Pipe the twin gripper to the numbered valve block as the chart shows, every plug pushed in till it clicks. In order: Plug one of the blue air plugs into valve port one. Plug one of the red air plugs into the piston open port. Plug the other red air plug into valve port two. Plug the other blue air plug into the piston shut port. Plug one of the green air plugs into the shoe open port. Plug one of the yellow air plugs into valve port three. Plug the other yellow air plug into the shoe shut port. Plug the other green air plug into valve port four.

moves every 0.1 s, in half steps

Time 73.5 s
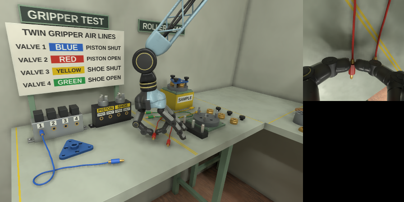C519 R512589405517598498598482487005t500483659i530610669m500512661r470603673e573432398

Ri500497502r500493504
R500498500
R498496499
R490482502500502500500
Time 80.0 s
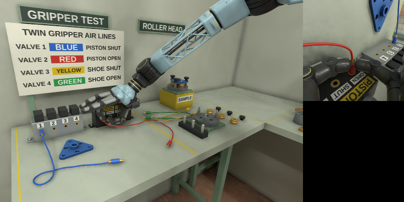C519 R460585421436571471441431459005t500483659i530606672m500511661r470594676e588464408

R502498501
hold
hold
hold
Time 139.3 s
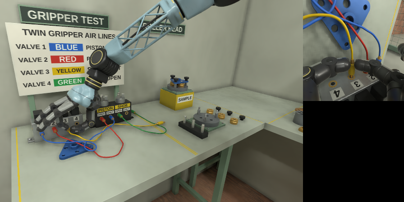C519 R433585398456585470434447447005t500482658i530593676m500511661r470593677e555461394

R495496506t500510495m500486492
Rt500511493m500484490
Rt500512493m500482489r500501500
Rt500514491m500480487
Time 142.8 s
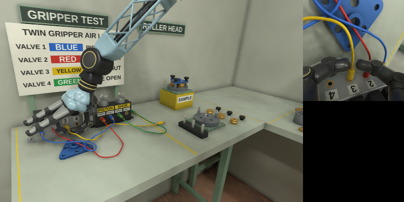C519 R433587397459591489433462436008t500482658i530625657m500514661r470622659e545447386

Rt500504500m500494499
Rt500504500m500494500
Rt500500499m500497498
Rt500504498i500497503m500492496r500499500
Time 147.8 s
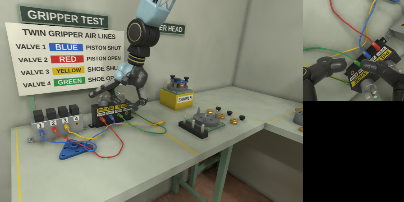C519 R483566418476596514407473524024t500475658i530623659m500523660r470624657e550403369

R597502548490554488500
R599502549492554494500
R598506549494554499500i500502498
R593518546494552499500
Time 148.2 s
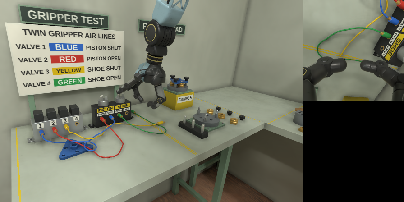C519 R504567428485598516423479559024t500475658i530623659m500523660r470624657e553401370

R582536542492550498500
R557556530494544499500
R534566518496534500500
R517562507498520499500i500503497
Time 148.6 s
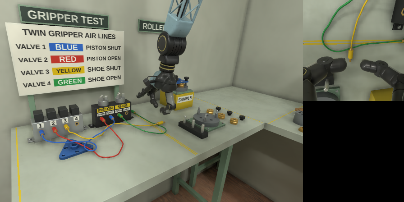C519 R517577434490598515445482582024t500475658i530623659m500523660r470624657e553408376

R508550502498508499500
R501528498500502500500
R500508500
hold
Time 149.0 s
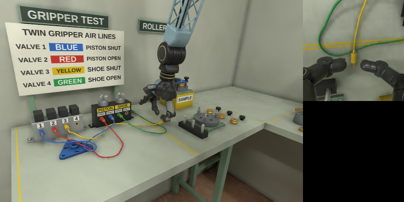C519 R518584435491599514449483584024t500475658i530622659m500523660r470624657e551413378

hold
R496512500500498500500
R489522499500496500500
R487530500500494500500
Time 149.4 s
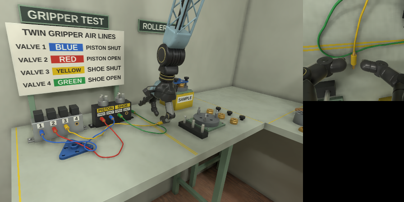C519 R517586435491599514448483583024t500475658i530622659m500523660r470624657e551415379

R486530502502494501500
R492530503
R495526502
R498520504
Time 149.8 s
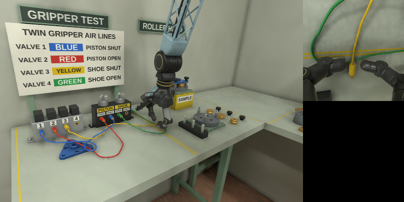C519 R515592435490598515445483582024t500475658i530622659m500523660r470624657e549421380

R501514503
R503508504
hold
Rt500499501
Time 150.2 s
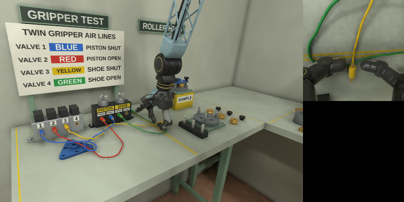C519 R515594436490598514445483582023t500476657i530622659m500523660r470624657e549423381

hold
R502502501
R505500503
R509496505t500500501i500502498m500499500
Rt500504501m500495500
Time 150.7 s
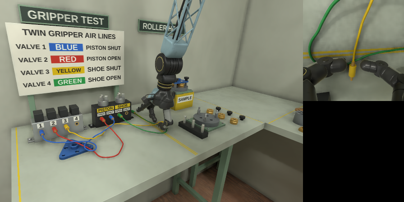C519 R516593436490598515445482582023t500476658i530622659m500522660r470624657e550422381

hold
Rt500505500m500495500
R499500502t500504500m500495500
Rt500503500m500495500
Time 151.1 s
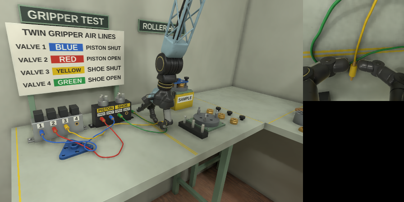C519 R516593436490598515445482582012t500481658i530621660m500516660r470624657e550422382

Rt500503500m500495500
Rt500504500m500495500
Rt500504500m500495500
Rt500505499m500499500
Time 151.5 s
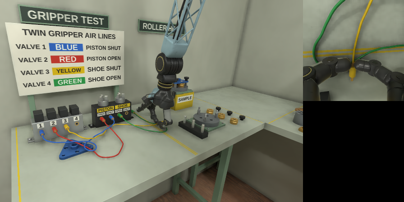C519 R516593436490598515445482582003t500484659i530621660m500511660r470624657e550422382

Rt500505499m500501500
Rt500505499
Rt500504500
Rt500504500
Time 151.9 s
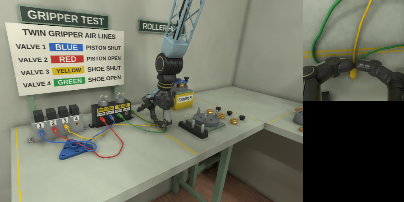C519 R516593436490598515445482582000t500489658i530621660m500512660r470624657e550422382

Rt500502498m500495497
R500498500t500505496i500499501m500487494r500496503
R500496500t500508494i500495504m500482490r500492507
R501492498t500509494i500492506r500490508
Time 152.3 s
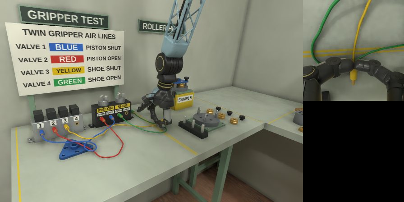C519 R516593436490598515445482582000t500489658i530618663m500510660r470617664e550422382

R501488498i500491507m500483490r500492506
R500482500t500510494i500492506r500493505
R500478500i500492505m500482489r500493504
R500484500t500511493i500496502r500494504
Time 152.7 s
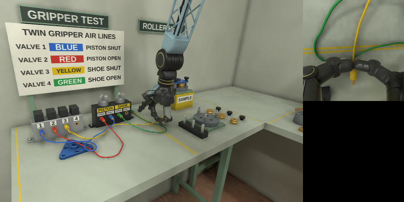C519 R516589436490598515445482582000t500489658i530608670m500510660r470608670e551419381

Ri500498501m500481488r500495503
Ri500495503r500494503
Rt500512492i500493504r500496502
R499500497i500494503m500480487r500496502
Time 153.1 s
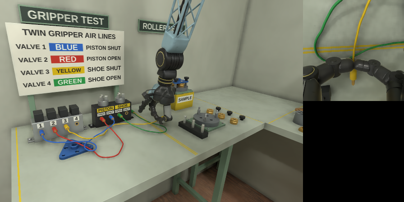C519 R516589436490598515445482582000t500489658i530602673m500510660r470602673e551418380

R486504488496506498500r500495502
R475510478494510495500t500513492i500497501m500479486
R474520477496508495500t500513491i500496502m500478485r500496502
R483524485r500497501
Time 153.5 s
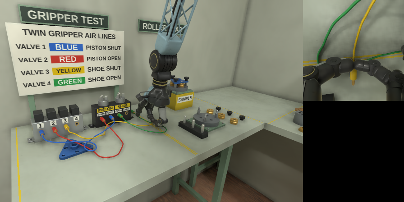C519 R512592432493599512449486585000t500489658i530598675m500510660r470597675e545421377

R496516495t500508494i500505497m500485490r500505497
Rt500498498i500517490m500498496r500517490
R498498499500500500500t500490501i500523485m500507500r500522487
Rt500489501i500521485m500509500r500517489
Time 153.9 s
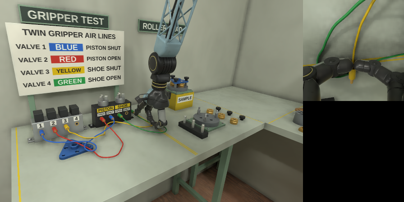C519 R512593432493599512449486585004t500485657i530615665m500512659r470614665e544423377

Rt500490501i500513490m500510501r500514489
Rt500496500m500505501
R500500500
hold
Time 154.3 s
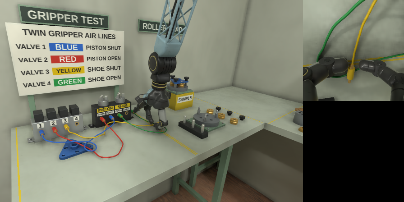C519 R512593432493599512449486585017t500479658i530625657m500519660r470624657e544423377

R504500502t500497500m500503500
R507500504
R509500505
R507500504
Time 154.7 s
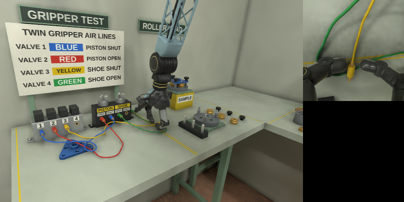C519 R513593433493599512449486585022t500476658i530625657m500522660r470624657e545423378

R504504502
R502506501
hold
hold
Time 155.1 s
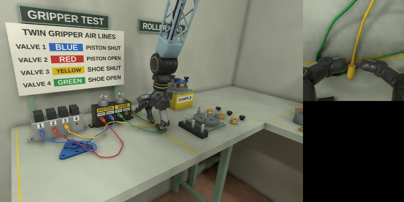C519 R513594433493599512449486585023t500476657i530625657m500522660r470624657e545423378

R504498502500510500500t500499501
R507494504500518500500t500502501m500498500
R505496503500514500500t500506501m500495500
Rt500506500m500495500
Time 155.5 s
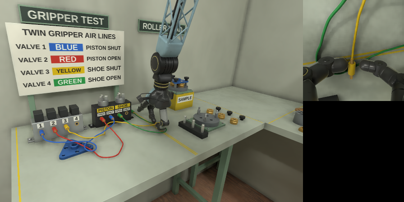C519 R514593434494599512457486589017t500479658i530625657m500520660r470624657e544423377

Rm500495500
Rt500503500m500495500
Rt500503500m500495500
R500498500t500503500m500495500
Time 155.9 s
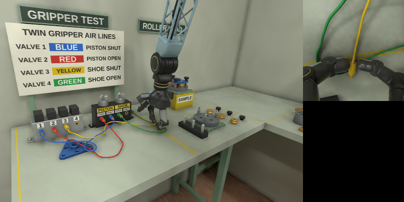C519 R514593434494599512457486589010t500482659i530625657m500515661r470624657e544423377

Rt500501498m500496497r500499501
Rt500506495i500496503m500488492r500494505
Rt500511492i500492506m500481487r500493506
Rt500513492i500492507m500480488r500492506
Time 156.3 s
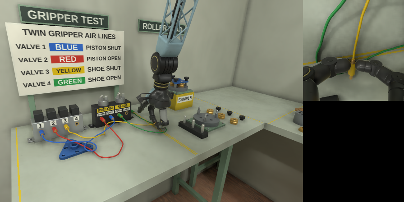C519 R514593434494599512457486589006t500483657i530619662m500512659r470619661e544423377

Rt500513493i500492506m500480489r500492506
Rt500513493i500492506r500492506
Ri500492506r500492505
R500498500i500497502m500480488r500492505
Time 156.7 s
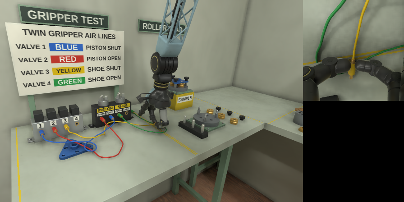C519 R514593434494599512457486589006t500483657i530607671m500512659r470609668e544423377

R500494500r500492505
R500488500r500492505
R500480500i500502499r500492505
R500476500r500492504
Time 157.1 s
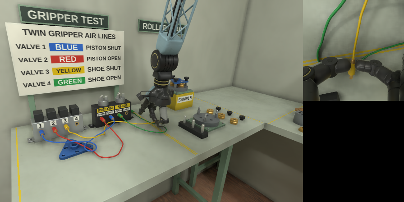C519 R514590434494599513457486589005t500483657i530606672m500512659r470600674e544421377

R501482498
R501494498
Rr500497501
hold
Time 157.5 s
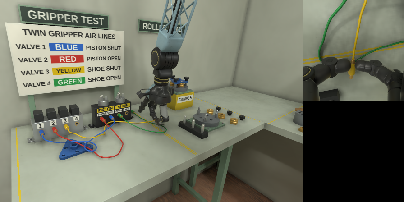C519 R514589434494599512457486589005t500483657i530608670m500512659r470595676e545419376

R501496498
R503482495502494501500
R503466490504488502500
R505464482507476504500
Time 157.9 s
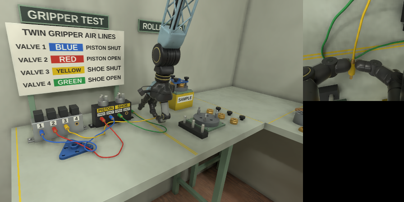C519 R515584432493599514452484586005t500483657i530608670m500512659r470594676e546415375

R507476474507464504500
R505484469508450502500
R500486466506442501500
R486488466504436502500
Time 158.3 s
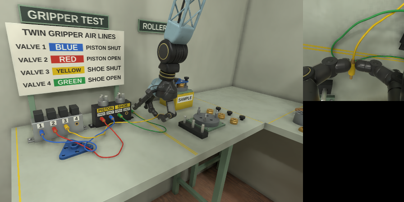C519 R515581426486598515424479562005t500483657i530608670m500512659r470594676e553409377

R475492469505434503500
R470496480508438511500
R468500483508444520500
R473500491508452524500
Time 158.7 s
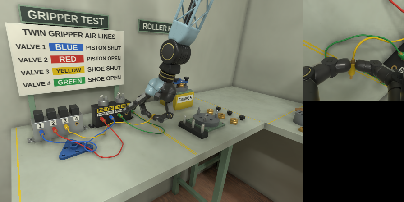C519 R508580421472595512407470523006t500483657i530608670m500512659r470594676e565409384

R478500495504460527500
R478502495502466526500
R479502498502468526500
R479502501500470527500
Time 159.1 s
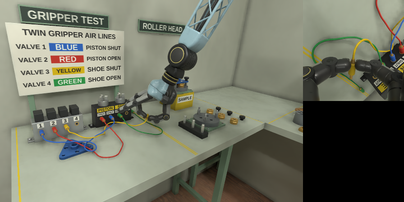C519 R503580420454589506411454498006t500483657i530608670m500512659r470594676e586417398

R482504504498472526500
R485504508497472523500e636604555
R483504507497470523500e630616545
R479506509494468524500e621630536
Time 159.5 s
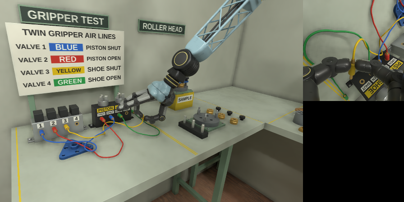C519 R499581421442581494421442480006t500483657i530608670m500512659r470594676e612436408

R482508513492466523500e604634525
R483508516493462521500e573630516
R479510518492458520500e541624508
R476512521490458520500
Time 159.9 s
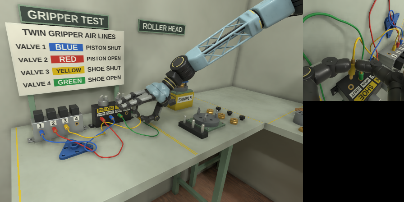C519 R495582424436572473438431462006t500483657i530608670m500512659r470594676e626460412

R472516528492466516500
R471516534494476511500
R469516533495488504500
R474516529
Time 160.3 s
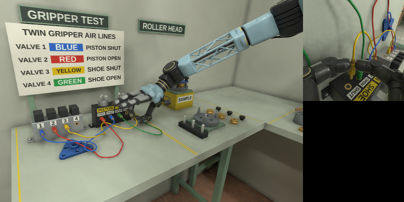C519 R489586430437567460449426457006t500483657i530608670m500512659r470594676e621478412

R485510517
R496502507
hold
hold
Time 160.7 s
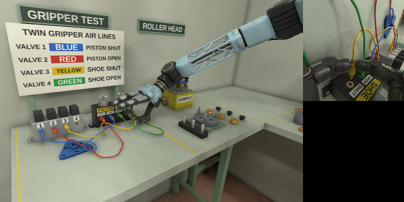C519 R488586432437567460449426457006t500483657i530608670m500512659r470594676e618480411

R496500507504498497500
R494498515507494495500
R491496518
R493496514
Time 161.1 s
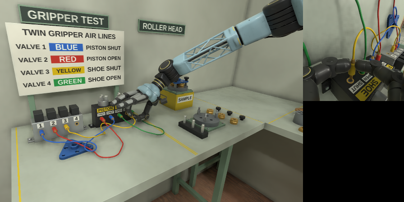C519 R487586435440569461448428453006t500483657i530608670m500512659r470594676e614479412

R495500509
R495502506
R492504503
R490504502
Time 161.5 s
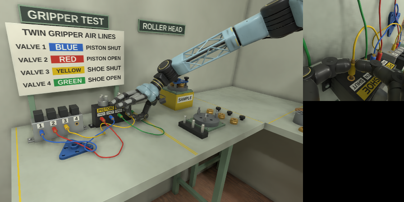C519 R486587436440569461448428453006t500483657i530608670m500512659r470594676e612480411

R495502502
R496500503
R495498504
R494498508
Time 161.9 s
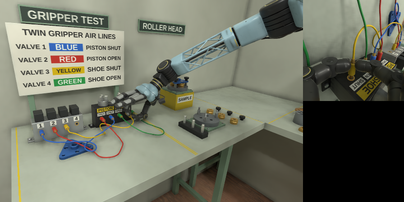C519 R485587436440569461448428453006t500483657i530608670m500512659r470594676e611480411

R494498508
R494498508
hold
hold
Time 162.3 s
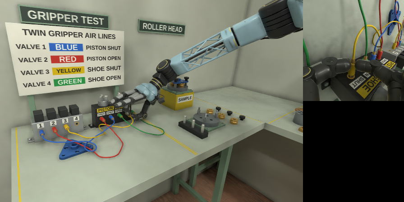C519 R484586437440569461448428453006t500483657i530608670m500512659r470594676e610481411

hold
R499500502t500507496m500489494
R500500500t500500501m500499500
Rt500499500m500501500
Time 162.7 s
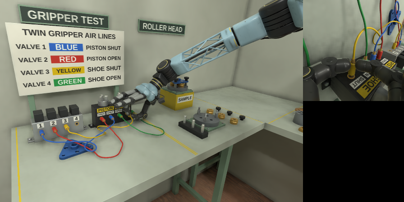C519 R485586437439569461448428453007t500482658i530608670m500513660r470594676e611480411

hold
Rt500499499
R498500499503500499500t500499499m500500499
R500500496514502491500t500496500m500503500
R502502492524502481500t500496500m500503500
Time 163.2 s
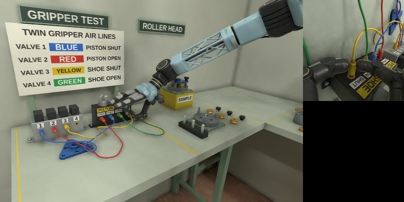C519 R485587437441572464446431451011t500480657i530608670m500515659r470594676e610477412

R503500490530502477500t500497500m500503500
R503502490533502476500t500499500m500501500
R504502493533502476500t500501500i500507495m500501500r500513494
R499502493532500478500i500511491r500517491
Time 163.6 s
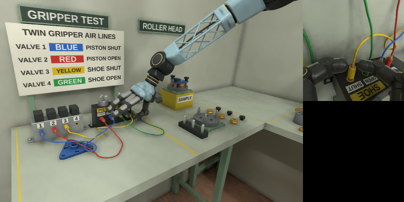C519 R485588436453586482436452439016t500478657i530609670m500517659r470597675e600456410

R498502495522500484500i500512491r500517490
Rr500516489
Ri500507494r500514490
Ri500504496r500511492
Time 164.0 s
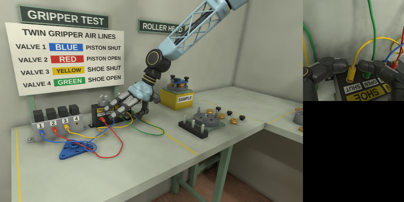C519 R486588435459591490433463436015t500479657i530621660m500518660r470618662e591447408

hold
R500498496i500502498m500501501r500502498
R505496494t500502501m500499501
R505496496498498499500t500505501i500501499m500496501r500502498
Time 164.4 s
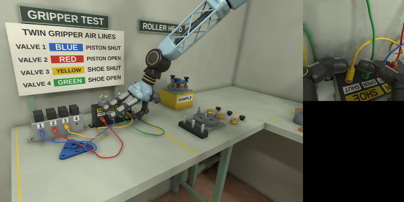C519 R486588435459591490433463435016t500479657i530624657m500518660r470622659e591446408

R501498498m500495500
Rt500505500m500494500
Rt500504500m500494500
Rt500499500m500495500
